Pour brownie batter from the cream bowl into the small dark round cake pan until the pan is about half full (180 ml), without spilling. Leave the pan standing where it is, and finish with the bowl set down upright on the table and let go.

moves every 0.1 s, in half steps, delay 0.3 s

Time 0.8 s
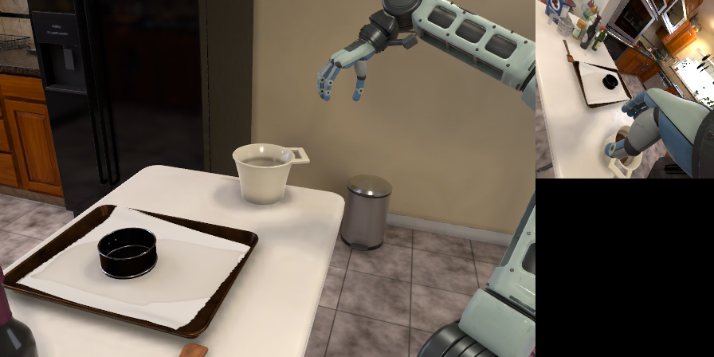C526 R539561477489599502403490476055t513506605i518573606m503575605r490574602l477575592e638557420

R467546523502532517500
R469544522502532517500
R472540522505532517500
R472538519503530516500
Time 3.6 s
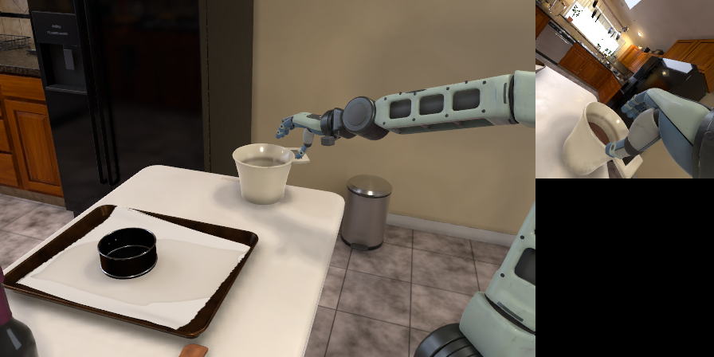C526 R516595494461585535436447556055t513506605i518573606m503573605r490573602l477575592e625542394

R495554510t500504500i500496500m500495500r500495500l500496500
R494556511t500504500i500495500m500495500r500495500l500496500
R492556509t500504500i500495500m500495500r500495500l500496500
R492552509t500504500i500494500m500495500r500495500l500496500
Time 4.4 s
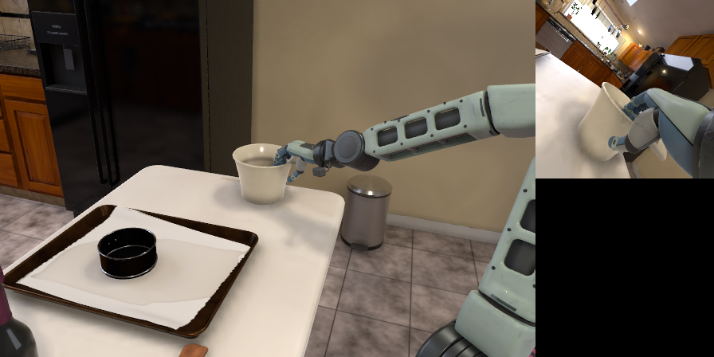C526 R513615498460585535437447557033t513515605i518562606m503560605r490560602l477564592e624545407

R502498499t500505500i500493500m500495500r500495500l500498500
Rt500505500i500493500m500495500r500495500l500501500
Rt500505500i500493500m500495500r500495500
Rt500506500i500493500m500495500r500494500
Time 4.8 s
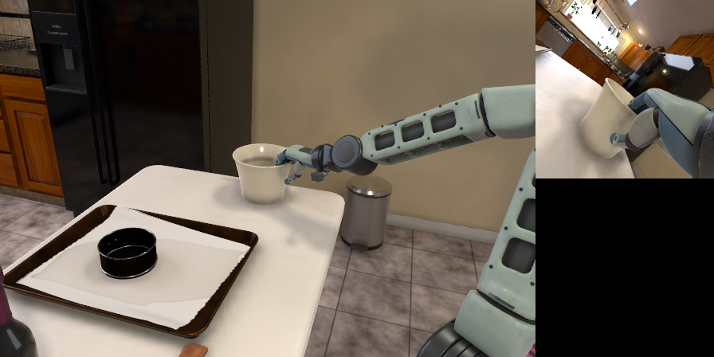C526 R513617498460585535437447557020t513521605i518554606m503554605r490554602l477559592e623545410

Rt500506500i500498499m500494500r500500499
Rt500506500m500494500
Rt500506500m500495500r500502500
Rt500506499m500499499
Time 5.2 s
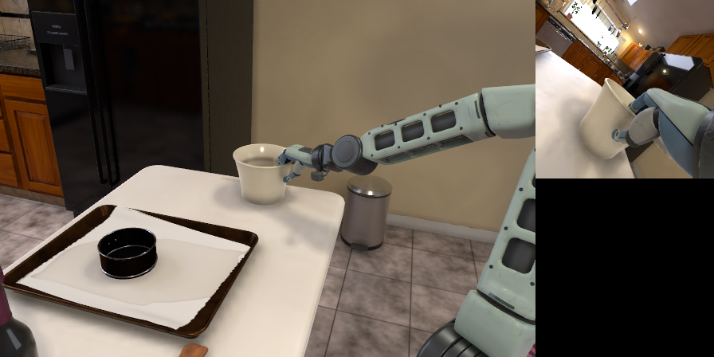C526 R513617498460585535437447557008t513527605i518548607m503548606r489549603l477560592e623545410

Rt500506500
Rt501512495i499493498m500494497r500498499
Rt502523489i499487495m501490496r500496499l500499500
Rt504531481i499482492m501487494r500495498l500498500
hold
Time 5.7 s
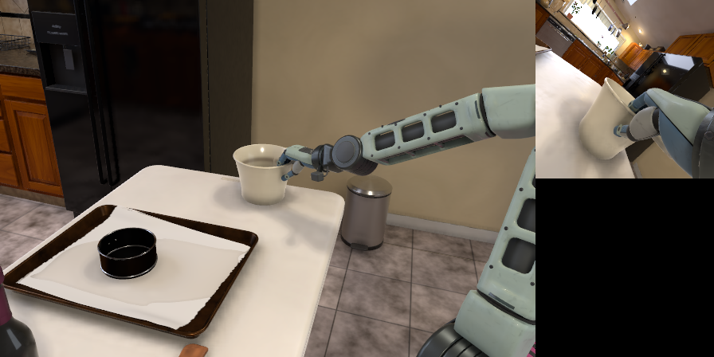C526 R513617498460585535437447557001t513533605i518548605m503545606r490551602l477560592e623545410

Rm500488493l500498500
Ri500483492l500498500
hold
Rl500498500
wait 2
R503494500
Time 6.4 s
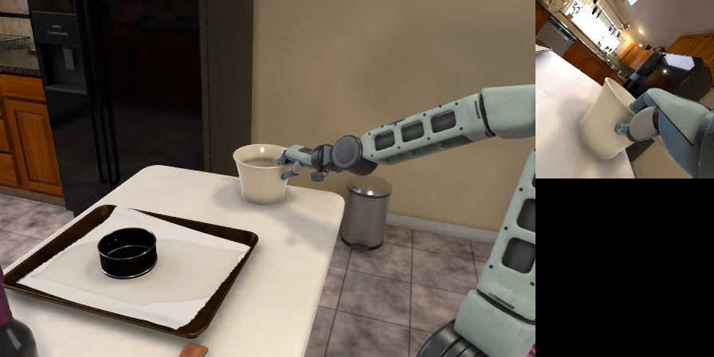C526 R513617498460585535437447557000t513535604i516546605m505544606r489549602l477558592e623545410

hold
Rt503529483l500498500
hold
hold
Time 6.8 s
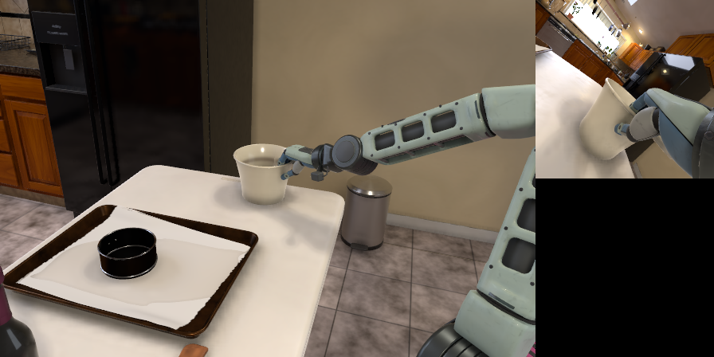C526 R513617498460585535437447557000t513535604i516546605m505544606r489548601l477557592e623545410

R502488496
R500478494
R494466487500502500500i501482491r501497499l501498499
R486458478500506500500
R475454463500512500500i501483492m500490495r500499500l500498500
R469450453501514502500
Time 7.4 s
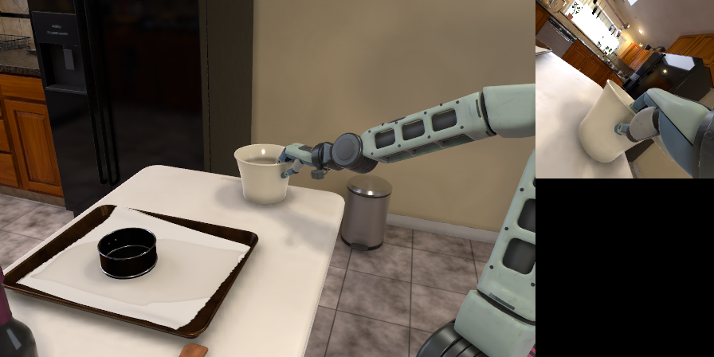C526 R513615498460585535437447557000t514535604i516546605m504543606r489547601l477555592e623545408

R474462459500512500500
R485480474500508500500
R490488482500506500500t502530483m501491495r500498500l500498500
R491486484500504500500
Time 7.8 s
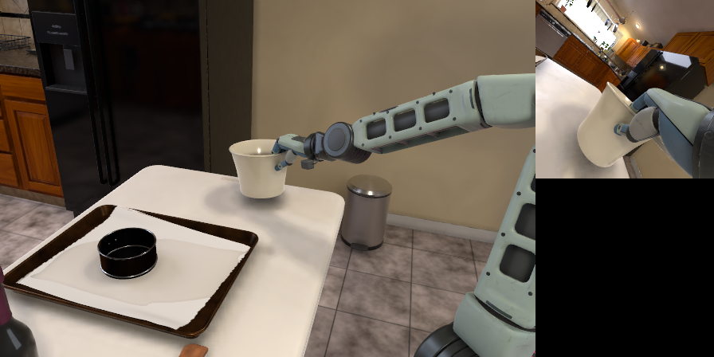C526 R508606491464586537441448562000t514534604i516545605m503542606r490546601l477554592e611538393

R491486484501504502500m501492495r501497499
R491486484501506502500
R491486484t501530483l500498500
R491486484503504500500
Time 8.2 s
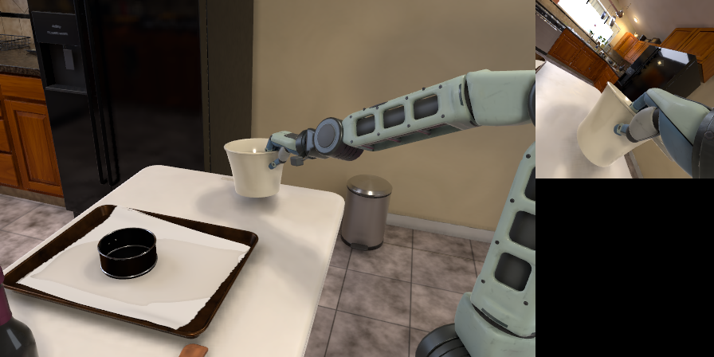C526 R505603487467587537443450566000t514534604i516545605m503542606r489546602l477553592e602535383

R491486484503504500500
R491486484500506500500
R492486485
R494488487500504500500
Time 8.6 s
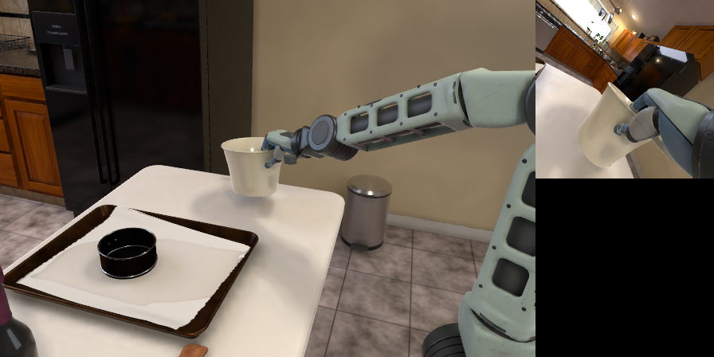C526 R502602483468587538446451568000t514534604i516546605m504542605r490545601l477551592e597534377

R492488485
R494488487501504502500l500498499
R494486487501504502500
R497484487
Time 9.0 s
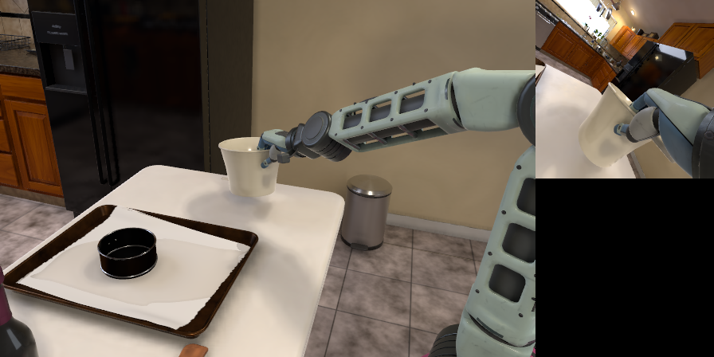C526 R500600480470588537447452570000t514534604i516546605m504542605r490545601l477551592e592533372

R495486486500502500500
R492488485500504500500
R494488490
R495484488501502502500
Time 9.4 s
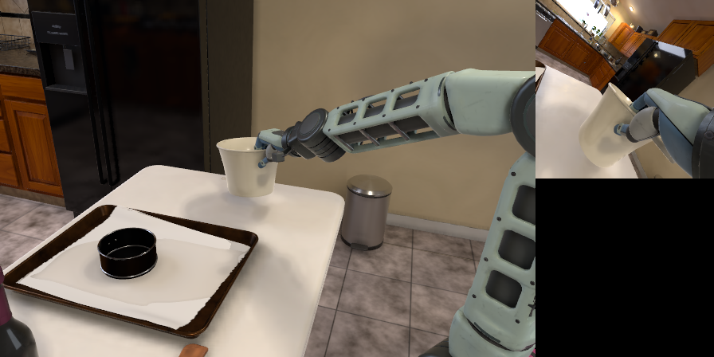C526 R498599478471588537449453572000t514534604i516546605m504542605r490545601l477550591e588534367

R494486487500502500500t500530483i501482491m500493496l499500500
R492490488500504500500
R494490490500504500500
R494488487
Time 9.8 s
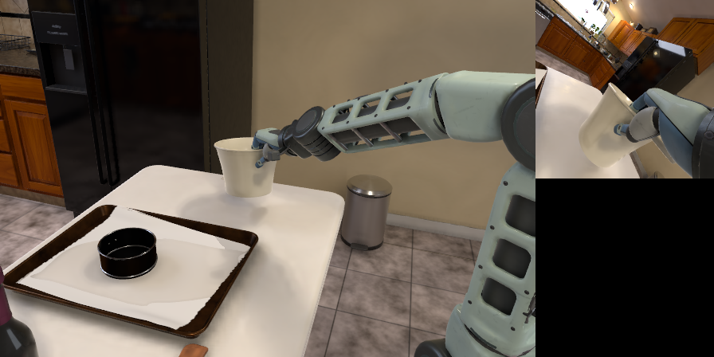C526 R497598476472589537450454574000t514534604i516546605m504542605r490545601l477550591e582534361

R494488487502502499500
R486486481499506498500
R474478464496510498500
R465476451495512497500e403544407
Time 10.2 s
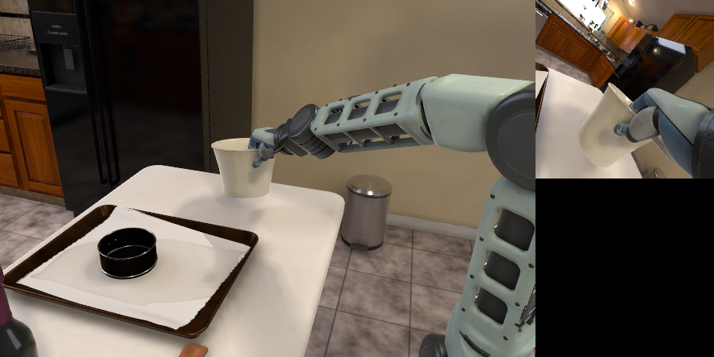C526 R495597473474590536452456575000t514534604i516546605m502542605r490545601l477551591e575535354

R460476442492514497500e403556407
R452472430490518498500t499529484m502494497l500499500e392574401
R443470420489518496500e386590401
R440472417488518495500
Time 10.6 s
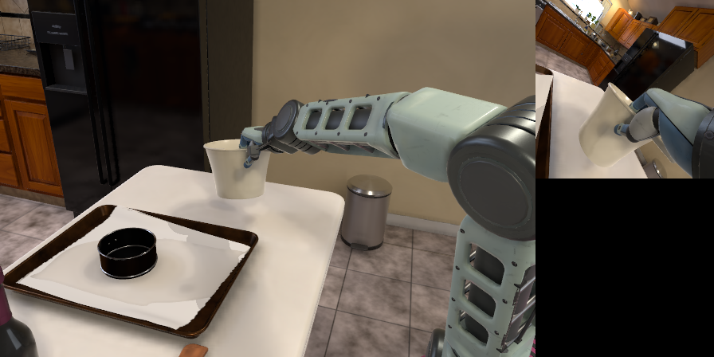C526 R489595466478592534455460580000t513534604i516546605m502542605r490545601l476551591e559542339

R441474418486518496500i500483492m500492496
R440474417486518496500
R440476417486516496500e444564464
R441480418487514498500i499485493m501493497e456552475
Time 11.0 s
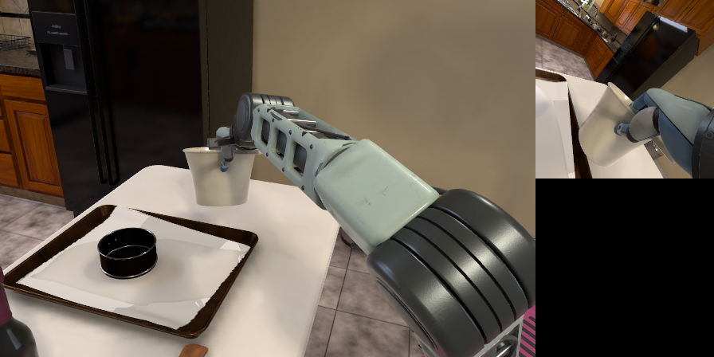C526 R477590450485595527466470589000t513534604i516546605m504542606r490545601l477551592e536559319

R440480417486514499500e464544481
R440484417486514499500i499483492m502493496r500498499e468536488
R441486418486514499500i502480490l500499500e473530494
R441490418484512500500e477524499
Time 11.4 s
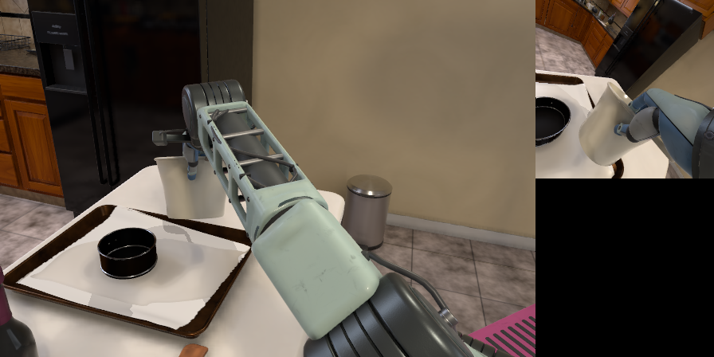C526 R464587432491598517477481595000t513534604i517546605m502542606r490545601l477551592e524573310

R441494418483510499500i499484493e480518502
R440500417483510499500e481516503
R443504420484508500500e484514503
R447512424484506500500i501480490m500492495r500498499l499498500e486512505
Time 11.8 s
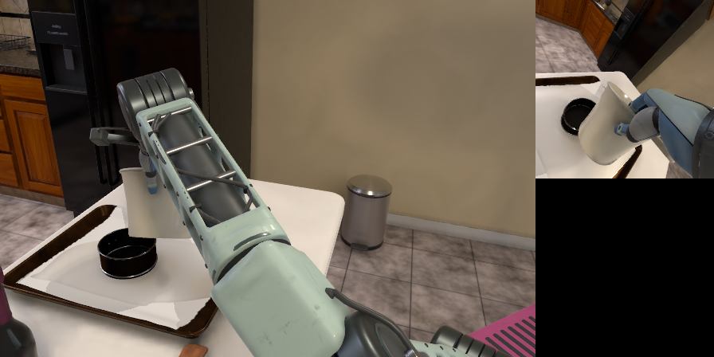C526 R450586414492600506487493599000t513534604i518546605m504542606r490545601l478551592e518581308

R456516438486504502500e488508505
R469514455489502502500e490506504
R485506476493502501500i499484492l500497499
R495500491
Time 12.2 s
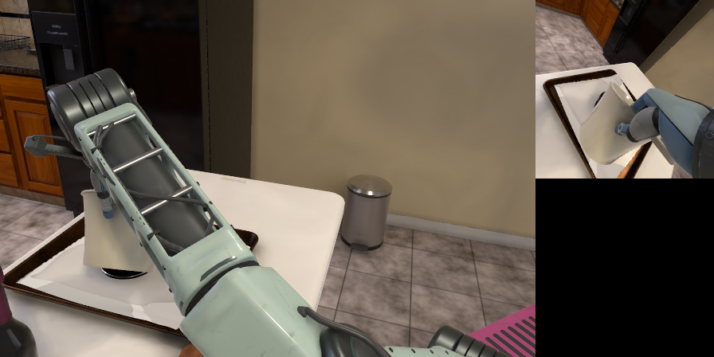C526 R437588396492600494493506600000t513535604i515546605m504542606r490545601l477550592e515584308

hold
Ri498485493l499498500
hold
hold
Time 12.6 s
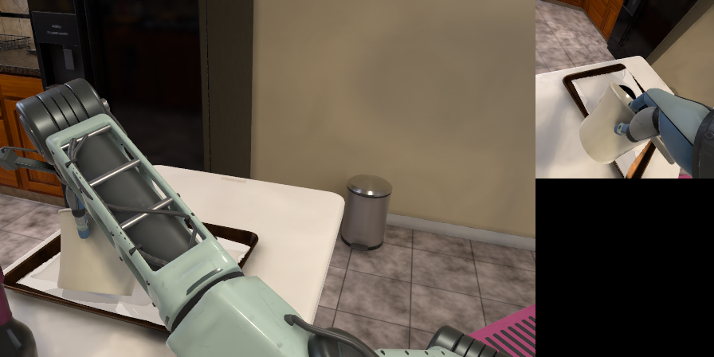C526 R432592389492599488495512599000t514535604i519546605m504542606r490545601l478550592e513585308

hold
hold
hold
hold
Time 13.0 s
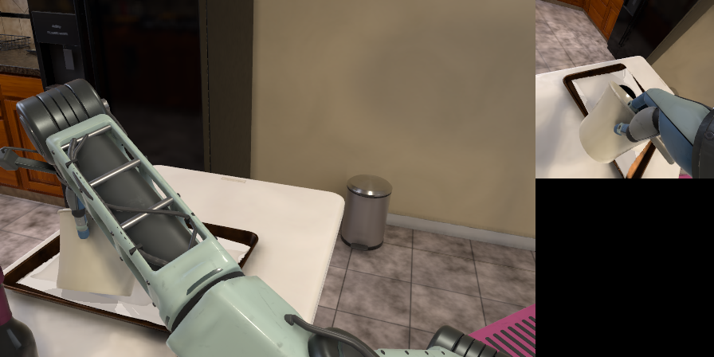C526 R432592389492599488495512599000t514534604i520546605m504542606r490545601l478550592e513585308

hold
hold
hold
Ri497486494l500497499
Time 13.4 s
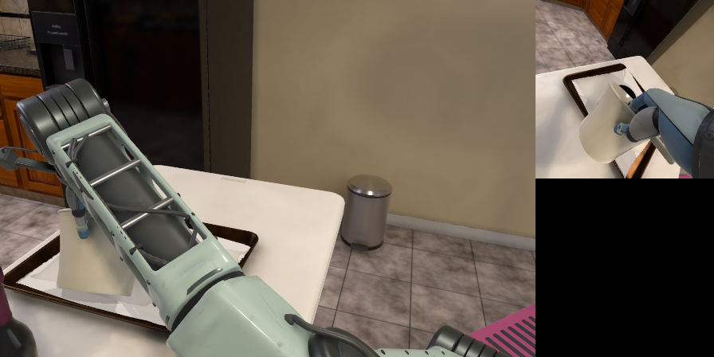C526 R432592389492599487495512599000t514534604i520546605m504542606r490545601l478550592e513585308

hold
hold
Rt498528485i497485493
hold
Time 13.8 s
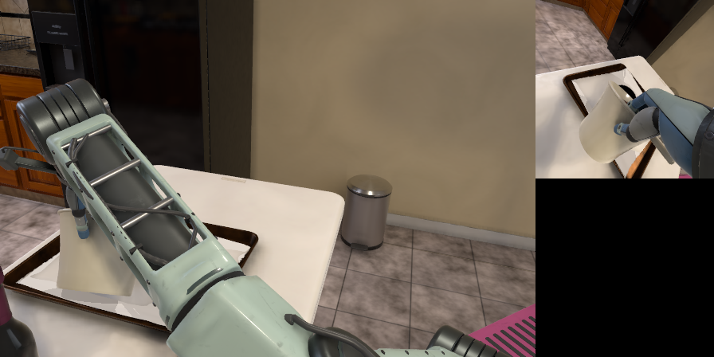C526 R432592389492599487495512599000t514534604i520546605m504542606r490545601l478550592e513585308

hold
hold
hold
hold
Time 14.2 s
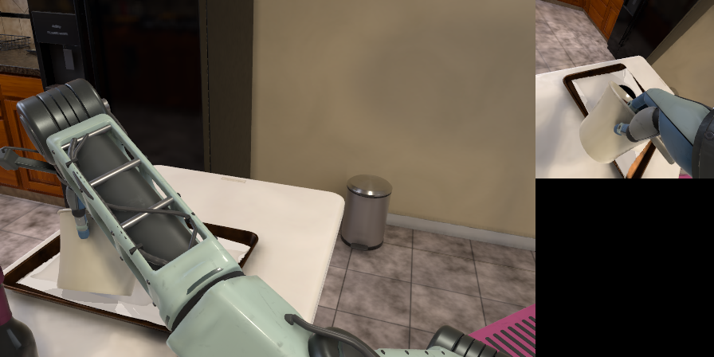C526 R432592389492599487495512599000t514534604i520546605m504542606r490545601l478550592e513585308

hold
hold
hold
hold
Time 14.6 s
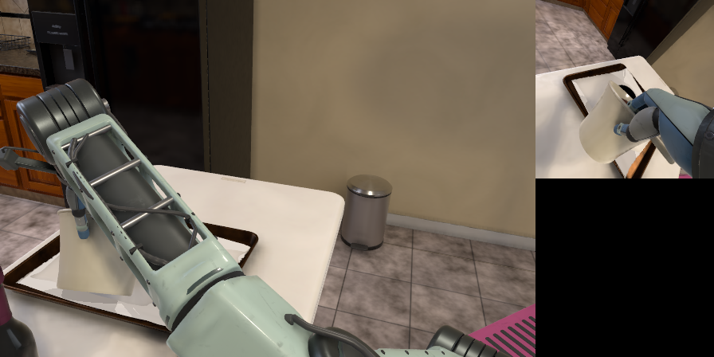C526 R432592389492599487495512599000t514534604i520546605m504542606r490545601l478550592e513585308

hold
hold
hold
hold
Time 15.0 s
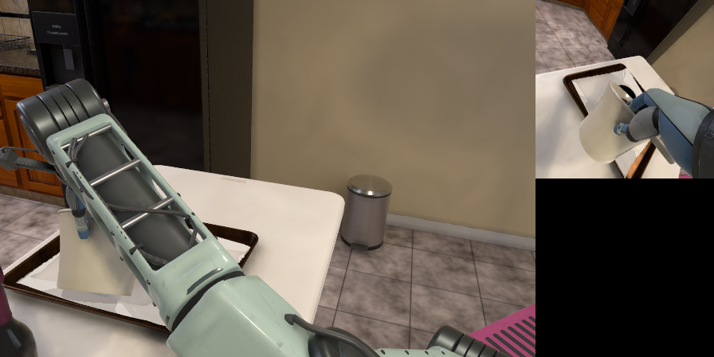C526 R432592389492599487495512599000t514534604i520546605m504542606r490545601l478550592e513585308

hold
Rt499528484i496485493m499493496r500497499l499498500
hold
Ri497484492
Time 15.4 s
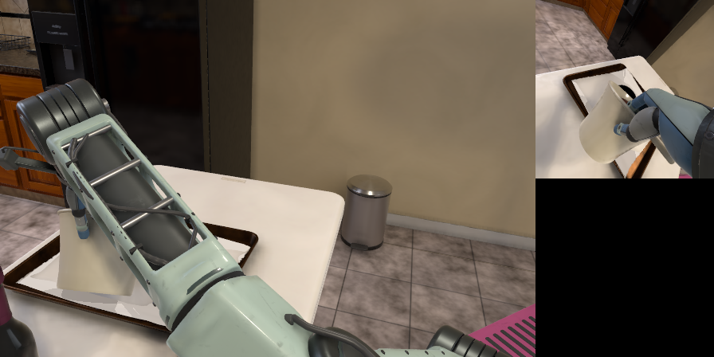C526 R432592389492599487495512599000t514534604i520546605m504542606r490545601l478550592e513585308

Rt500527486i499481491m501494497r501497498l499497499
hold
hold
hold
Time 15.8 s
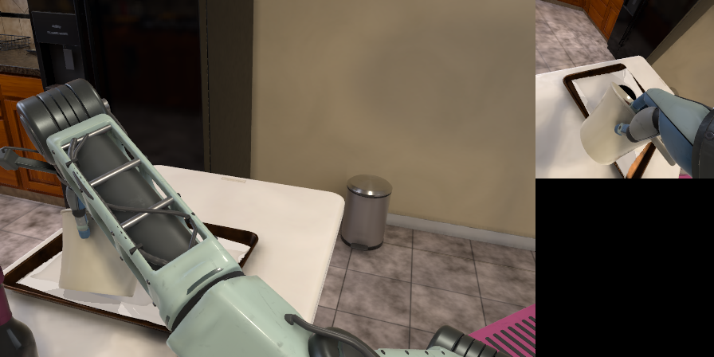C526 R432592389492599487495512599000t513535604i516547605m502542606r489545601l477549592e513585308

hold
hold
Rt500528485i499482491r500498499
hold
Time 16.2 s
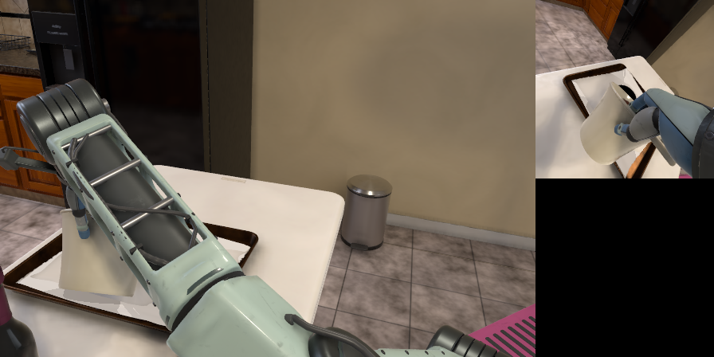C526 R432592389492599487495512599000t513534604i518546605m502542606r490545600l477548591e513585308

hold
R503494500500500497500
hold
hold
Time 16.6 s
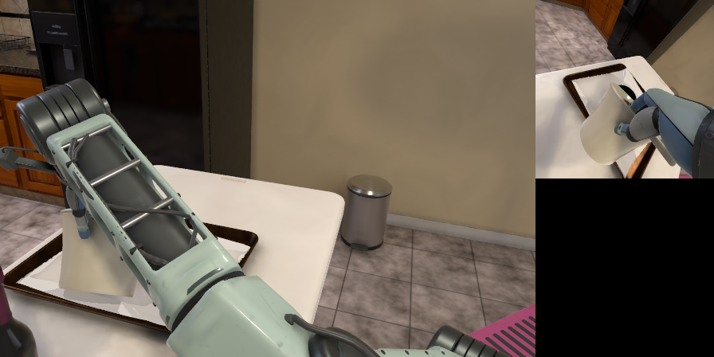C526 R432592389492599487495512599000t513535604i517546605m502542606r490545601l477548591e513585308

hold
hold
hold
hold
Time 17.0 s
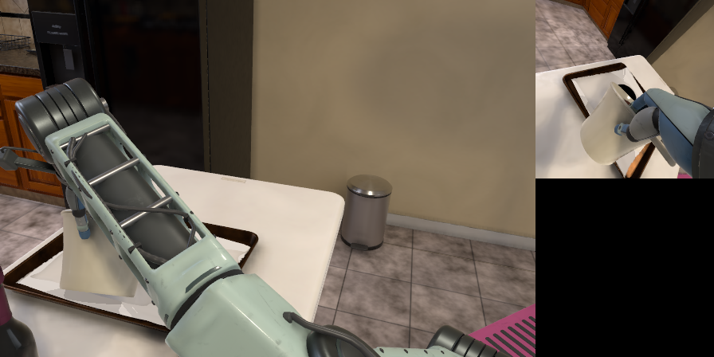C526 R432592389493599487495513599000t513535604i516546605m502542606r490545601l477548591e513585309

hold
hold
hold
hold
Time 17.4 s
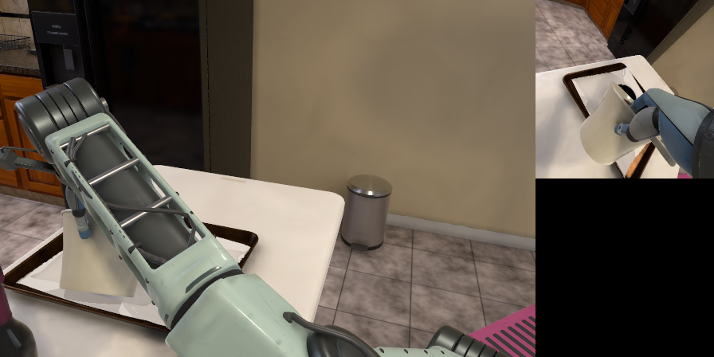C526 R432592389493599487495513599000t513535604i516546605m502542606r490545601l477548591e513585309

hold
hold
Rt500527485i500481490r500499500l498498500
hold
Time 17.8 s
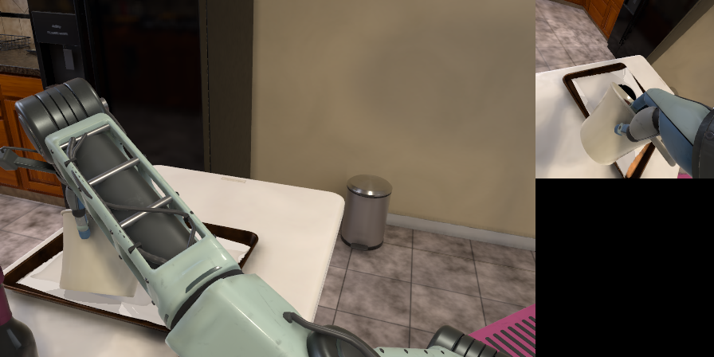C526 R432592389493599487495513599000t513535604i516546605m502542606r490545601l477548591e513585309

hold
Ri499481491r500498499l499497499
hold
hold
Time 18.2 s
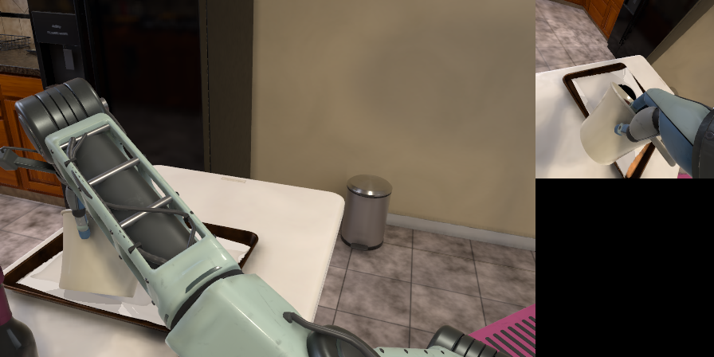C526 R432592389493599487495513599000t513535604i517546605m502542606r490545601l476548592e513585309

Ri498483492
hold
hold
Rt499527486i499481491m501494497l499497500
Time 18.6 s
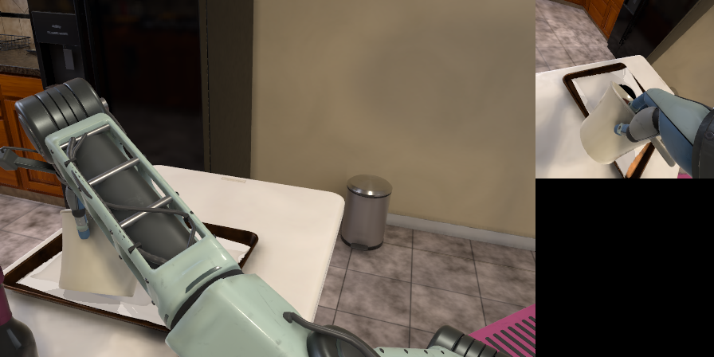C526 R432592389493599487495513599000t514534604i519546605m502542606r489545601l477548592e513585309

Ri500480490l500497500
hold
Ri498483491l500496499
hold
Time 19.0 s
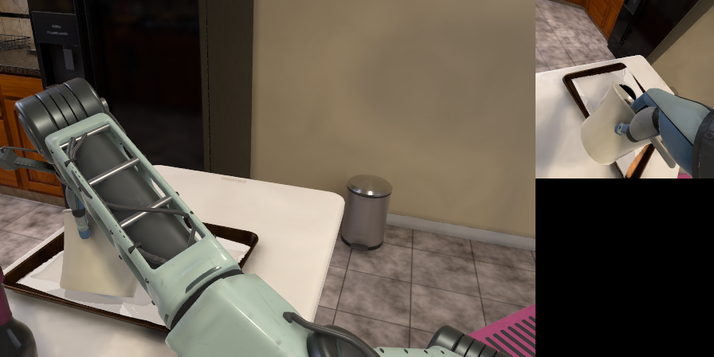C526 R432592389493599487495513599000t513535604i517547605m502542606r489544601l476547592e513585309

hold
hold
hold
hold
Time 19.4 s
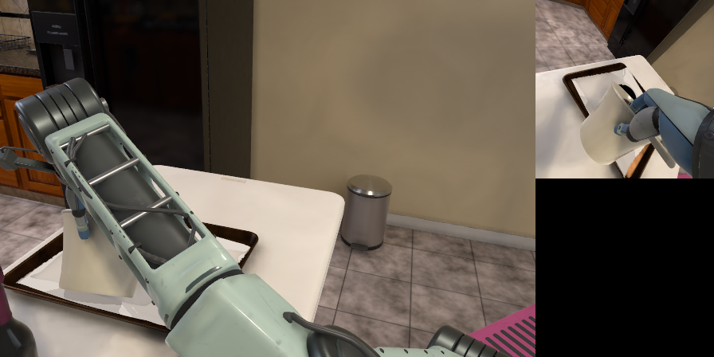C526 R432592389493599487495513599000t513534604i518546605m503542606r489544601l477547592e513585309

hold
hold
hold
hold
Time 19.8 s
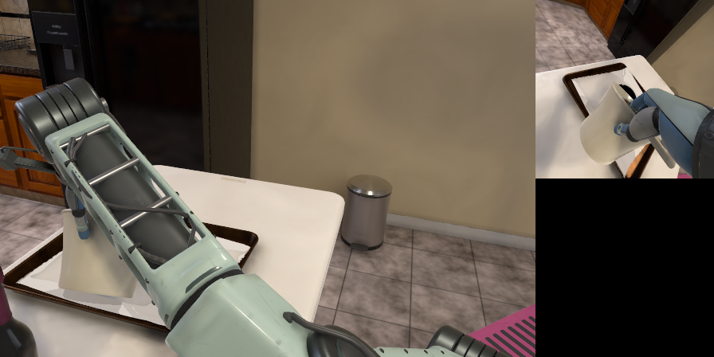C526 R432592389493599487495513599000t514534604i519546605m503542606r489544601l477547592e513585309

hold
hold
hold
hold
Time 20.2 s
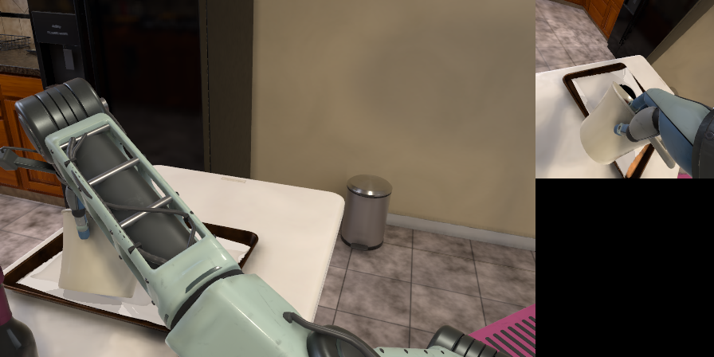C526 R432592389493599487495513599000t514534604i519546605m503542606r489544601l477547592e513585309

hold
hold
hold
hold
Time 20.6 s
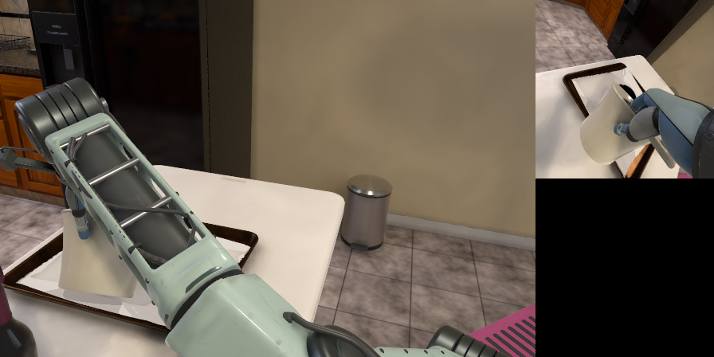C526 R432592389493599487495513599000t514534604i519546605m503542606r489544600l477547592e513585309

Rt497527486r500499500l501496499
hold
hold
hold
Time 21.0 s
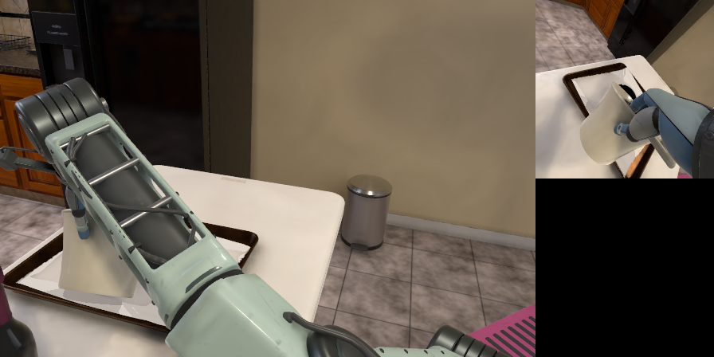C526 R432592389493599487495513599000t514534604i519546605m503542606r489544600l477547592e513585309

R504490499
R509484495
R515476490501498502500e520482496
R521468487e530472495
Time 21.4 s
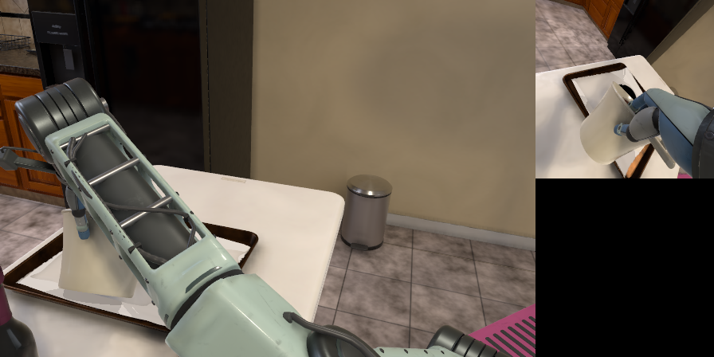C526 R432592389493599487495513599000t513534604i519546605m503542606r489544601l477546592e513585309

R528462486e536468498
R535456482e543464497
R542448481502500499500e552456499
R548444482e561450502
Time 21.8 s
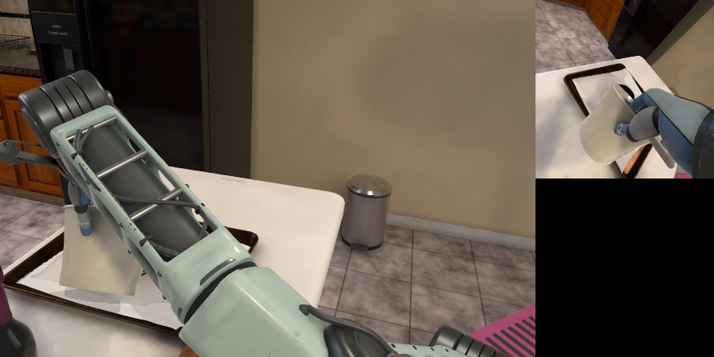C526 R434588387492599487494513599000t513534604i519546605m503542606r489544601l477546592e517582308

R551442485502498499500e568446507
R553442488e573442513
R557444492503498500500e579440521
R558448499503496500500e583440528
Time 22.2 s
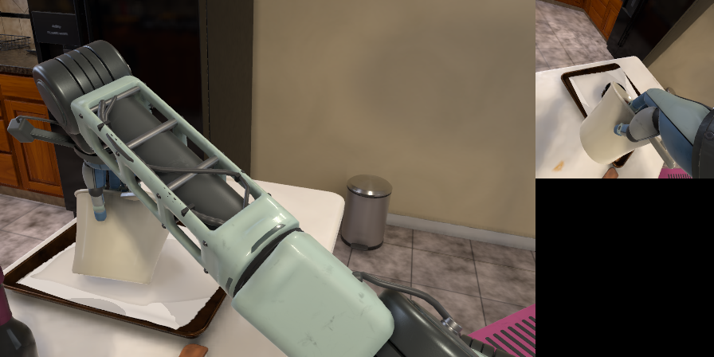C526 R442579383492599487494512599000t513534604i519546605m503542606r489544601l477546592e528572308

R558450508502496499500e585438539
R554456513502496499500e585438551
R547466520502494499500e581442559
R541474525502494499500e578446570
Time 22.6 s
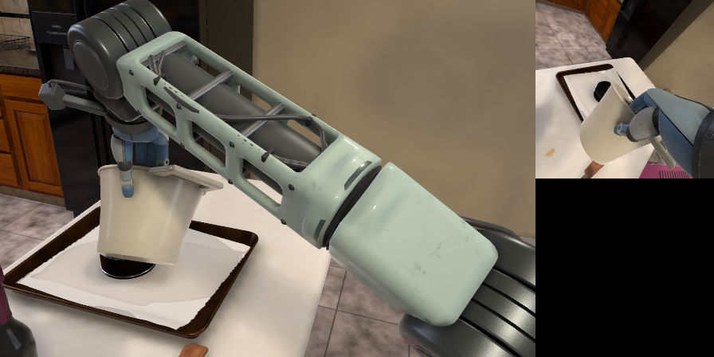C526 R454568381492599488492512599000t513534604i519546605m503542606r489544601l477546592e546559312

R532484530502494499500e569450578
R519492531503492500500e561456585
R511500533501490502500e553460594
R502508530500490500500e541466598
